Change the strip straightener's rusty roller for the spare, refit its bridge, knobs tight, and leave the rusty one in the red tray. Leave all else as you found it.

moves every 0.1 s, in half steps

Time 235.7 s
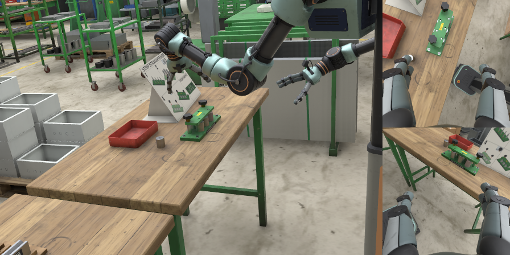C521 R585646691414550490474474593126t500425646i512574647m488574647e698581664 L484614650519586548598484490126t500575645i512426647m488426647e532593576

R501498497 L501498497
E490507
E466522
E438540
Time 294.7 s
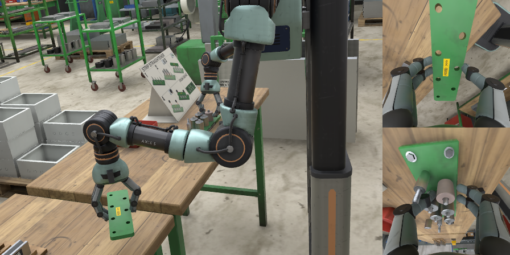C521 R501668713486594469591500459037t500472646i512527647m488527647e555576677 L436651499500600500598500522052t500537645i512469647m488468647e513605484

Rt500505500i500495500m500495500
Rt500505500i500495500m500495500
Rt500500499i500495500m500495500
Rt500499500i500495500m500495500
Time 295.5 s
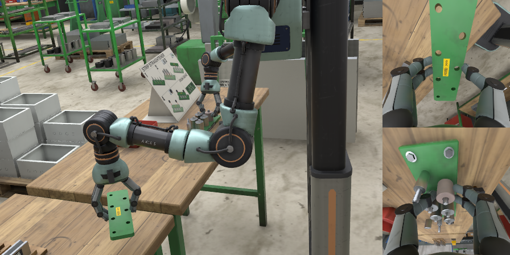C521 R501668713486594469591500459028t500475645i512520646m488520646e555576677 L436651499500600500598500522052t500537645i512469647m488468647e513605484

Rt500521492i500486495m500486495
R504494499t500519493
R504480499i500486495
R504466499
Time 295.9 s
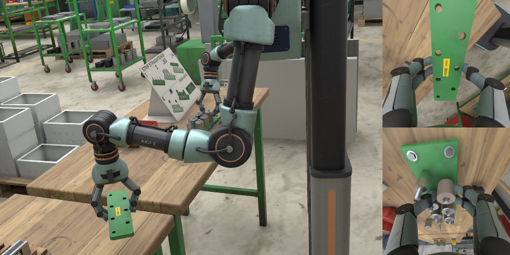C521 R501667713486594469591500459026t500476645i512520646m488519646e556576677 L435651499500600500598500522052t500537645i512469647m488468647e513605484

R504456499
R504452499
R504450499
R502448499501498502500
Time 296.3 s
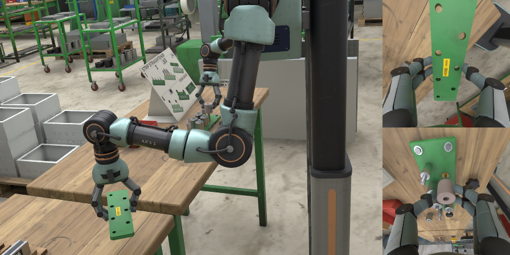C521 R501658713486594469591500459026t500476645i512520646m488519646e562569681 L436651499500600500598500522052t500537645i512469647m488468647e513605484

R494440496504486507500
R485434492508470512500
R470450487512450517500
R461476484516436522500
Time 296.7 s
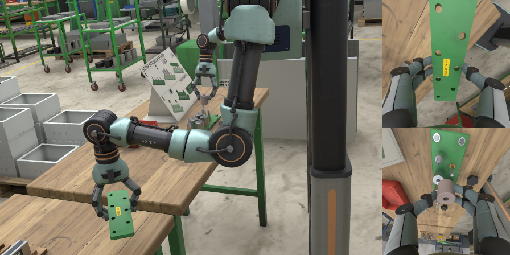C521 R497648711485595472598511484026t500476645i512520646m488519646e565559686 L436651499500600500598500522052t500537645i512469647m488468647e513605484

R454494484518428523500
R454498484520426523500
R454498484522426522500
R456498483522426522500
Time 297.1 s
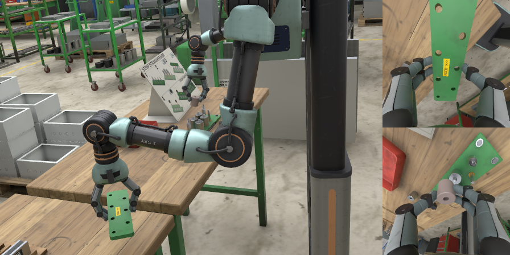C521 R488648709484596476592523531026t500476645i512520646m488519646e562565684 L435651499500600500598500522052t500537645i512469647m488468647e513605484

R456498483522426520500
R456498483523424520500
R456500483525426517500
R454500484525426517500
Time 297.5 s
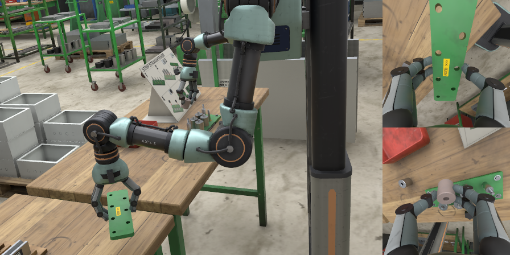C521 R477649706481597484554524581026t500476645i512520646m488519646e558572680 L436651499500600500598500522052t500537645i512469647m488468647e513605484

R454498484524424515500
R456498483524424515500
R456498483525424513500
R456498483525426513500
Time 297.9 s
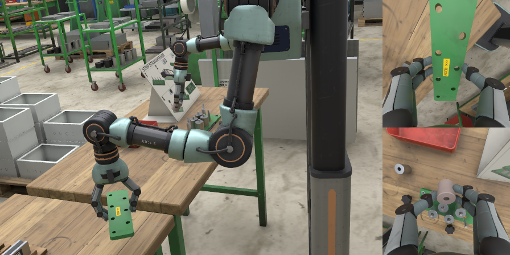C521 R467649703479597490501511599026t500476645i512520646m488519646e552578676 L435651499500600500598500522052t500537645i512469647m488468647e513605484

R454498484525424511500
R456500483526424508500
R456498483526424508500
R457498485526426508500
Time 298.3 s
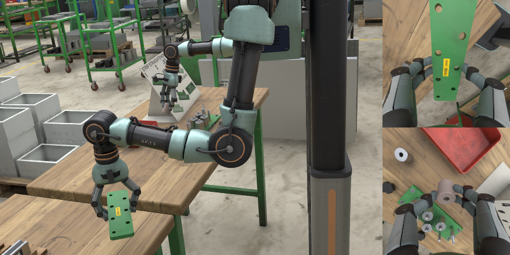C521 R457650700477597495450493586026t500476645i512520646m488519646e544584670 L435651499500600500598500522052t500537645i512469647m488468647e513605484

R455498485527424506500
R454500484529424505500
R456498483528426503500
R456498483528424501500
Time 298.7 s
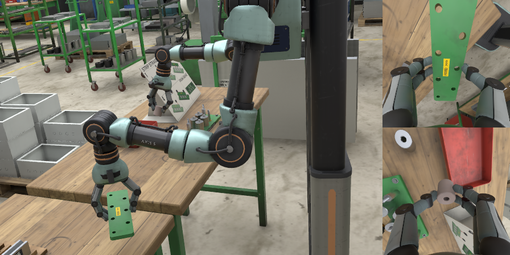C521 R447651697475597502414477546026t500476645i512520646m488519646e536588665 L435651499500600500598500522052t500537645i512469647m488468647e513605484

R456498483528424501500
R456498483530424501500
R456498483529424499500
R457498485528426497500
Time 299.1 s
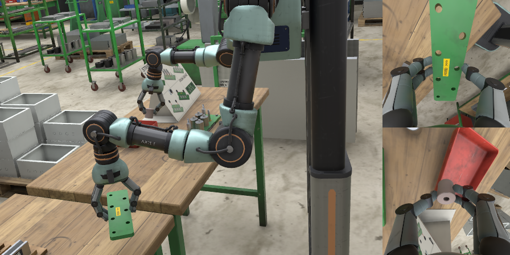C521 R438652694474596507404474490026t500476645i512520646m488519646e528590659 L435651499500600500598500522052t500537645i512469647m488468647e513605484

R457498485528426497500
R457498485530426496500
R457498485532428494500
R456504483532426494500
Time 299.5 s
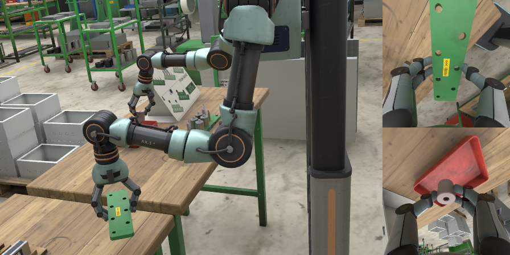C521 R428652691472595513423486438026t500476645i512520646m488519646e519590653 L435651499500600500598500522052t500537645i512469647m488468647e513605484

R459524484529430492500
R466548488525440492500
R480570492517462494500
R494578496508484499500
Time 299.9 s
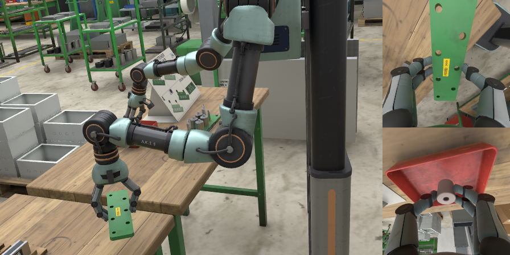C521 R421664689471594517449500414026t500476645i512520646m488519646e509588647 L435651499500600500598500522052t500537645i512469647m488468647e513605484

R504562499
R504534501
R506512498
R506500498
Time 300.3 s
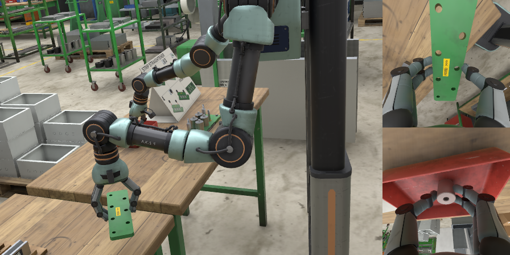C521 R421672689470594517450500414026t500476645i512520646m488519646e504585646 L435651499500600500598500522052t500537645i512469647m488468647e513605484

hold
hold
hold
hold
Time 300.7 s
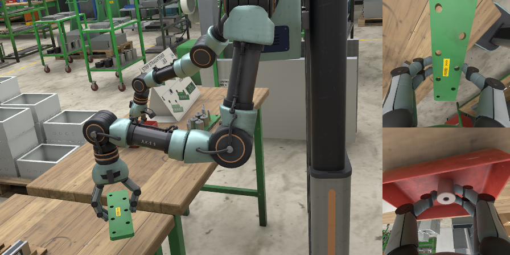C521 R421672689470594517449500414026t500476645i512520646m488519646e504585646 L435651499500600500598500522052t500537645i512469647m488468647e513605484

hold
R506496500
hold
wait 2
R504496499500498500500t500509497i500493498m500493498
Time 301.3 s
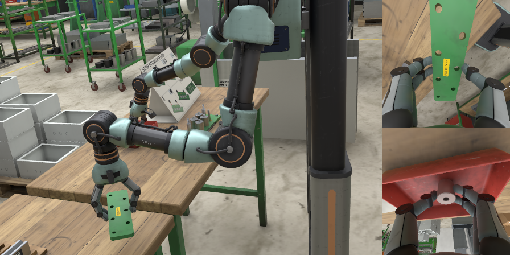C521 R421672689470594517449500414026t500476645i512520646m488519646e505585646 L435651499500600500598500522052t500537645i512469647m488468647e513605484

Rt500499500i500499500m500499500
R504496499502496499500t500499500i500502500m500501500
Rt500498500i500503500m500503500
R506494498t500497500i500504500m500504500
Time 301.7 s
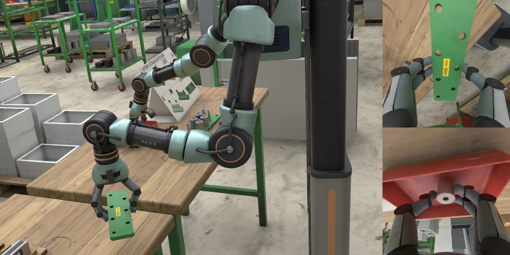C521 R421672689470594518451501413031t500473645i512522646m488521646e504584646 L435651499500600500598500522052t500537645i512469647m488468647e513605484

R506492498500498500500t500492500i500509500m500511500
R504480501t500489500i500512500m500513500
R503462501500500500500t500493500
R506434498498504501500
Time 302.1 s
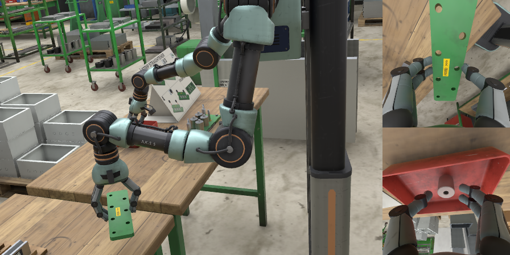C521 R421667689470594517452501412052t500464645i512533646m488534646e507586646 L435651499500600500598500522052t500537645i512469647m488468647e513605484

R514414491
R533424474
R558448451500498500500
R575468433500496500500
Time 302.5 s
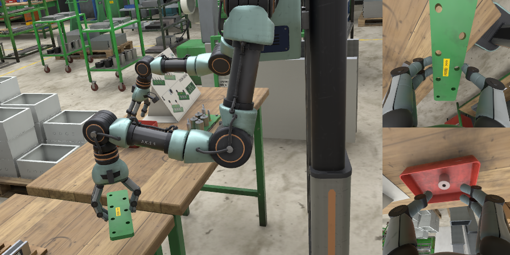C521 R427654684470594517451500413053t500464645i512535646m488535646e520593647 L435651499500600500598500522052t500537645i512469647m488468647e513605484

R588474422498494501500
R591488419498494501500
R592514421499494498500
R575538433499496498500
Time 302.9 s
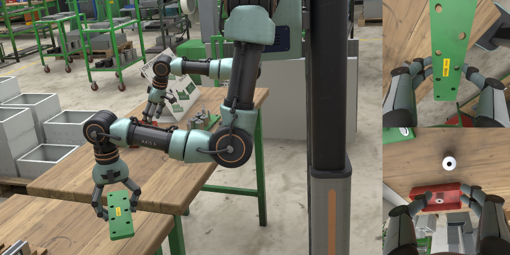C521 R447653666470594516455501411053t500464645i512535646m488535646e541601644 L436651499500600500598500522052t500537645i512469647m488468647e513605484

R546550459
R518546485498498501500
R506528498
hold
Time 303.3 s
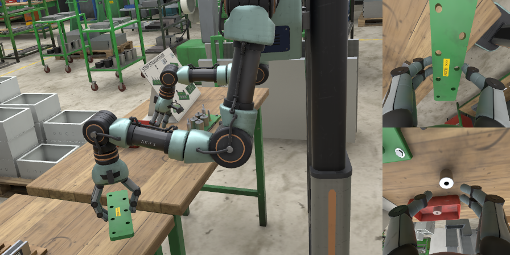C521 R450661663469594515456500410053t500464645i512535646m488535646e547603639 L435651499500600500598500522052t500537645i512469647m488468647e513605484

hold
R504498499
hold
hold
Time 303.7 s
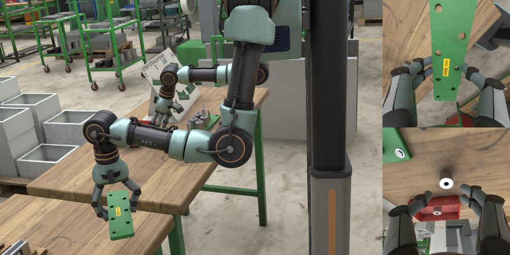C521 R451661663469594515456500410053t500464645i512535646m488535646e547603639 L436651499500600500598500522052t500537645i512469647m488468647e513605484

R503498501
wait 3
R503498501
hold
hold
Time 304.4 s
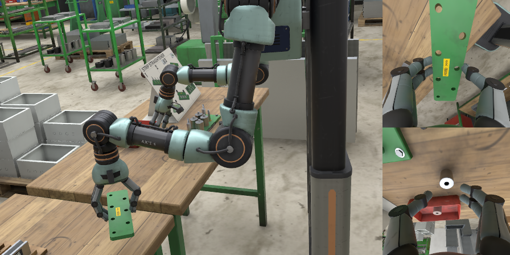C521 R450661663469594515456500410053t500464645i512535646m488535646e547603639 L436651499500600500598500522052t500537645i512469647m488468647e513605484

R500520500
R498542501
R499556498
R500550500
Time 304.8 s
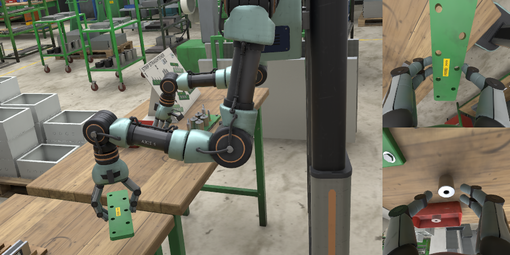C521 R450670663470594515456500410053t500464645i512535646m488535646e545604637 L435651499500600500598500522052t500537645i512469647m488468647e513605484

R502530499
R504510501
hold
hold
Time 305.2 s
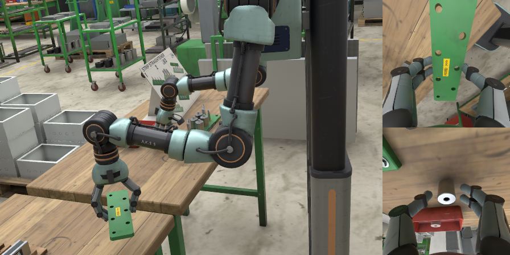C521 R450673663469594515456500410053t500464645i512535646m488535646e545604636 L436651499500600500598500522052t500537645i512469647m488468647e513605484

Rt500504500i500496500m500496500
Rt500505500i500495500m500495500
hold
Rt500505500i500495500m500495500
Rt500504500i500496500m500495500
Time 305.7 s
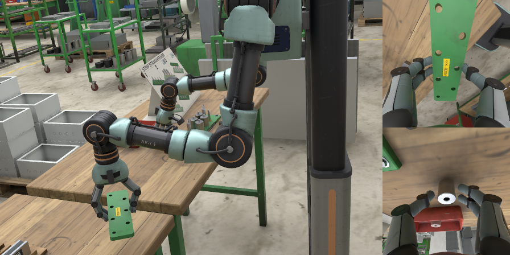C521 R450673663469594515456500410044t500469645i512530646m488530646e545604636 L435651499500600500598500522052t500537645i512469647m488468647e513605484

Rt500504500i500496500m500495500
Rt500504500i500496500m500495500
Rt500504500i500496500m500495500
Rt500504500i500496500m500495500
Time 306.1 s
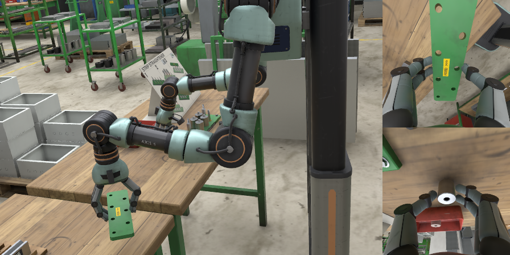C521 R450673663469594515456500410033t500474645i512525646m488524646e545604636 L435651499500600500598500522052t500537645i512469647m488468647e513605484

Rt500504500i500496500m500495500
Rt500501500i500496500m500495500
Rt500499500i500496500m500501500
Rt500504499i500498499m500497499
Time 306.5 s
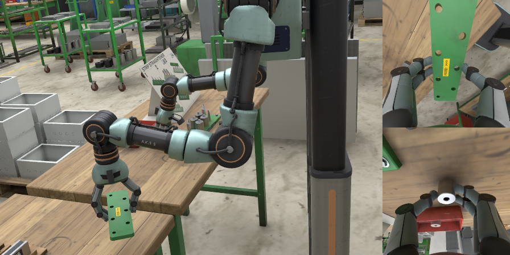C521 R450672663469594515456500410029t500475645i512522647m488522647e545604636 L435651499500600500598500522052t500537645i512469647m488468647e513605484

Rt500513496i500493498m500491497
Rt500515495i500492497m500489496
Ri500491498
R502494499t500513496m500489497
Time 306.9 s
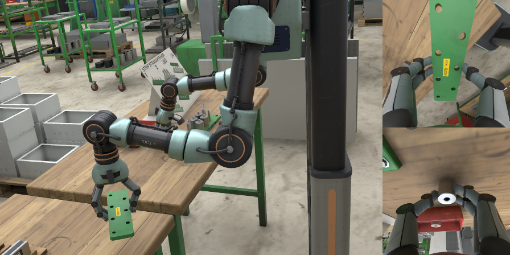C521 R450673663469594515456500410026t500477645i512521646m488521646e545604636 L435651499500600500598500522052t500537645i512469647m488468647e513605484

R502478499i500490497
R502456499501502502500t500514496m500488497
R503426501497516503500t500515495i500489496m500487496
R503408501489532506500t500517494i500488496m500485495
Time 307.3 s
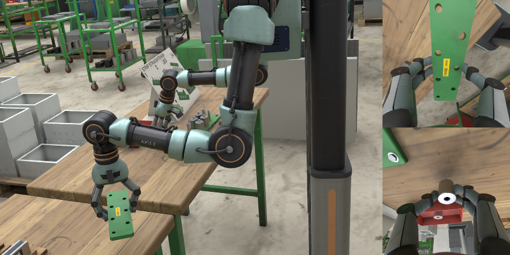C521 R450662663469594515449498414026t500478645i512521646m488521647e546604638 L435651499500600500598500522052t500537645i512469647m488468647e513605484

R503406503482554508500t500518493i500487496m500484495
R508424506476570510500
R515446514472578511500
R524464521470578510500
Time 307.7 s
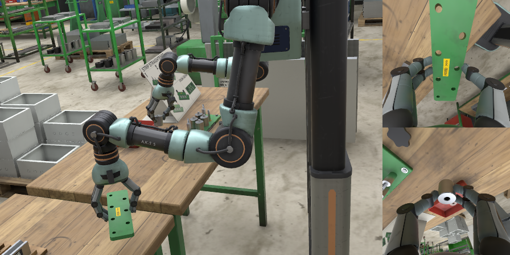C521 R452649665470594514416481450025t500478645i512521646m488521647e548601645 L435651499500600500598500522052t500537645i512469647m488468647e513605484

R533482529467578509500
R536490532466578507500
R539494533468578504500
R539496535468578504500
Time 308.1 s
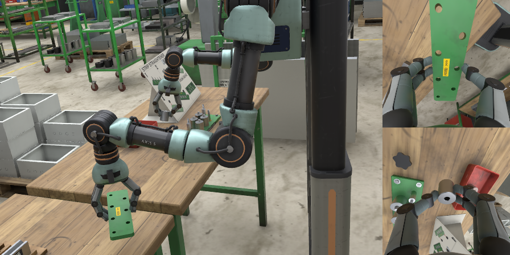C521 R459647671472596508404472508025t500478645i512520646m488521647e553595656 L436651499500600500598500522052t500537645i512469647m488468647e513605484

R539496535469580502500
R539496533468580500500
R539496533468580500500
R539496533470580499500
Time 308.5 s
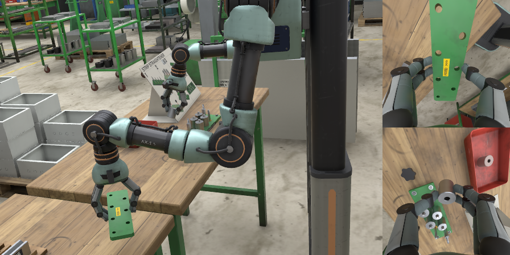C521 R465647678475597502421478557025t500478645i512520646m488521647e559587667 L435651499500600500598500522052t500537645i512469647m488468647e513605484

R539496535472580497500
R539496535471580495500
R539494533473580494500
R539494533473580494500
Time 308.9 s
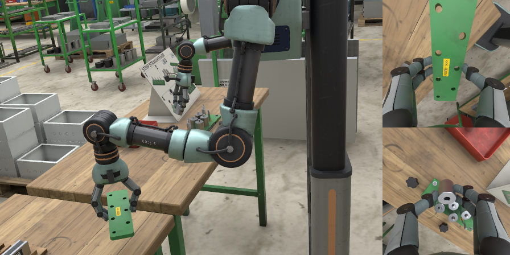C521 R473647686478597496472498596025t500478645i512520646m488521647e564577676 L436651499500600500598500522052t500537645i512469647m488468647e513605484

R539496533474580492500
R539496535474582492500
R539496533475580489500
R541496535475580487500
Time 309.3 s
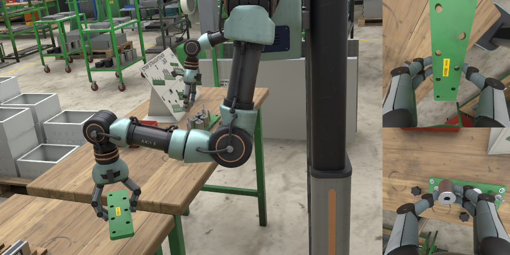C521 R481647693480597489529516594025t500478645i512520646m488521647e566567682 L436651499500600500598500522052t500537645i512469647m488468647e513605484

R539494533475580487500
R539494533477582487500
R538496532478580484500
R539496533477580482500
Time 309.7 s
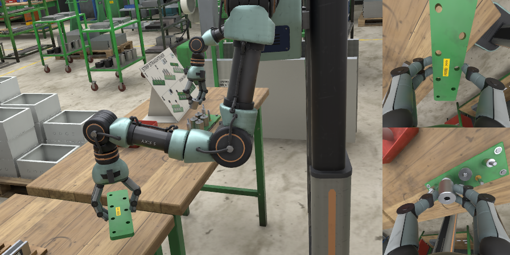C521 R488647700483597483577524559025t500478645i512520646m488521647e567559686 L436651499500600500598500522052t500537645i512469647m488468647e513605484

R539494533477578482500
R541494533478580480500
R539496533480578479500
R539496533480580477500
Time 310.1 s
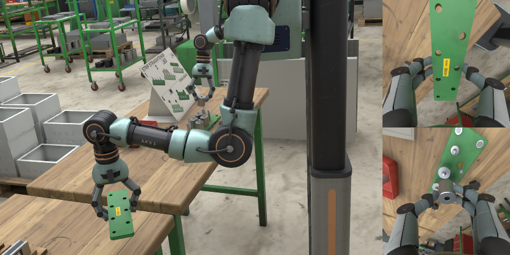C521 R495647707485596478598517511025t500478645i512520646m488521647e567555687 L436651499500600500598500522052t500537645i512469647m488468647e513605484

R538498532480576479500
R535502528482572479500
R525516519489550485500
R516530509493526492500
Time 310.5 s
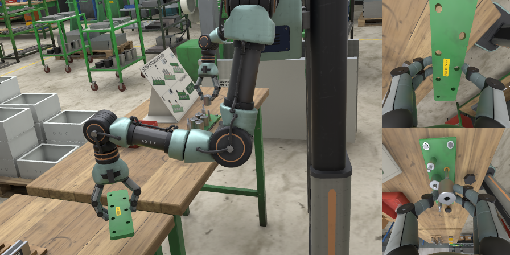C521 R501650713487595473592501461025t500478645i512520646m488521647e566558686 L436651499500600500598500522052t500537645i512469647m488468647e513605484

R507524502497508497500
hold
R503496497502500499500
hold
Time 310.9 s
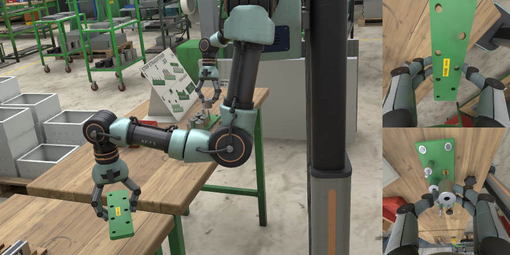C521 R501653713488595472591500459025t500478645i512520646m488521647e565563684 L435651499500600500598500522052t500537645i512469647m488468647e513605484

hold
hold
hold
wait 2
R503496495
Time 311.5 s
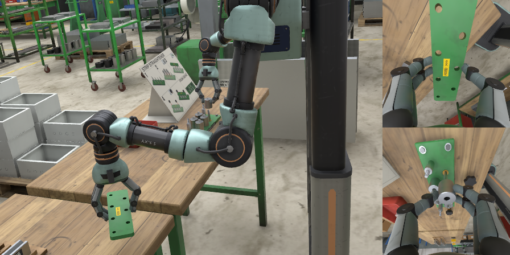C521 R501653713488595472591500459025t500478645i512520646m488521647e565562684 L435651499500600500598500522052t500537645i512469647m488468647e513605484

R502494493m500484493
R503494495
hold
hold
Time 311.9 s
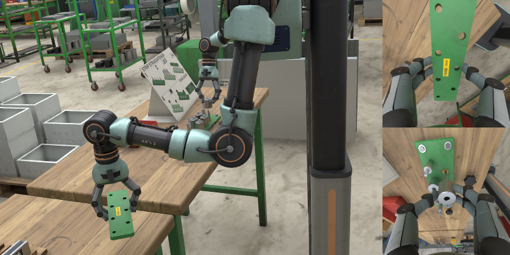C521 R501653713488595472591500459025t500478645i512520646m488520646e565562685 L436651499500600500598500522052t500537645i512469647m488468647e513605484

R502498499
R499502498499500498500
R497506497499500496500 Lm500526491
R497506497501500496500
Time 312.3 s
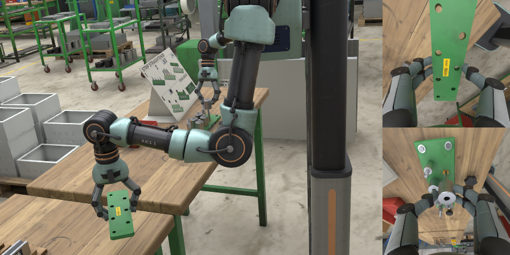C521 R501654713489595472591498459025t500478645i512520646m488520646e564565683 L436651499500600500598500522052t500538645i512469647m488469647e513605484

R501508497
R503508497
R503508497
R503508497
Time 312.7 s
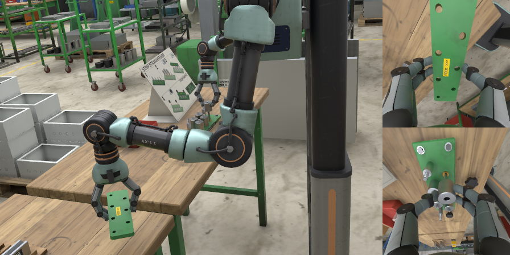C521 R501656713490596472591497459025t500478645i512520646m488520646e562568682 L436651499500600500598500522052t500538645i512469647m488469647e513605484

R503508497
R501508497
R501508497
R503508495
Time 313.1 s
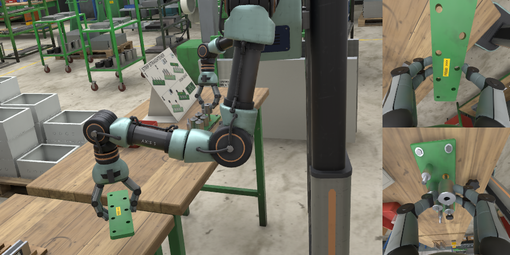C521 R501659713490596472591497459025t500478645i512520646m488520646e561570681 L436651499500600500598500522052t500538645i512469647m488469647e513605484

R503506495
R503508495
R501508496
R501508496
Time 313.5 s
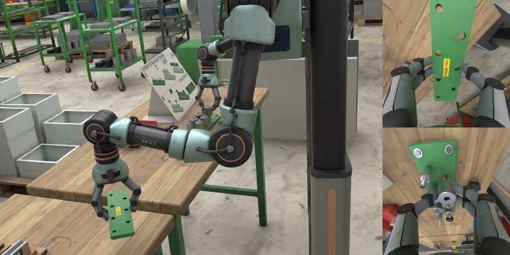C521 R501662713490596472591497459025t500478645i512520646m488520646e560572680 L436651499500600500598500522052t500538645i512469647m488469647e513605484

R501508496
R503508495
R503508495
R501508496
